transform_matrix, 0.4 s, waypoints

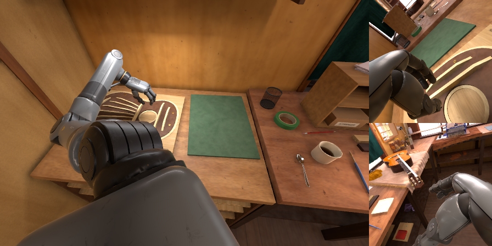R 416 -425 1244, 47 60 -65, 77 -64 -3, 96, tips 17 -13 122, 29 106 123, 6 107 125, -18 107 121. L 189 684 975, 18 -5 -98, -80 58 -18, 29, tips 17 -24 123, 26 -70 124, 6 -70 125, -13 -40 66. Base. Head 62 48. Camera 86 70 1477, 31 59 -75, 89 -46 0
right matrix: 0.432 0.768 0.473 0.416 0.482 -0.640 0.599 -0.425 0.762 -0.031 -0.646 1.244; gripper: 0.096; thumb: 0.017 -0.013 0.122; index: 0.029 0.106 0.123; middle: 0.006 0.107 0.125; ring: -0.018 0.107 0.121
left matrix: -0.579 -0.796 0.178 0.189 -0.813 0.580 -0.054 0.684 -0.060 -0.176 -0.983 0.975; gripper: 0.029; thumb: 0.017 -0.024 0.123; index: 0.026 -0.070 0.124; middle: 0.006 -0.070 0.125; ring: -0.013 -0.040 0.066
base: 0.000 0.000 0.000
head: 1.091 0.843

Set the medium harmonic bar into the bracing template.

right matrix: 0.432 0.768 0.473 0.416 0.481 -0.640 0.599 -0.426 0.762 -0.031 -0.646 1.244
left matrix: -0.428 -0.797 0.427 0.325 -0.900 0.420 -0.118 0.596 -0.085 -0.434 -0.897 1.015; gripper: 0.030; index: 0.026 -0.069 0.124; middle: 0.006 -0.069 0.124
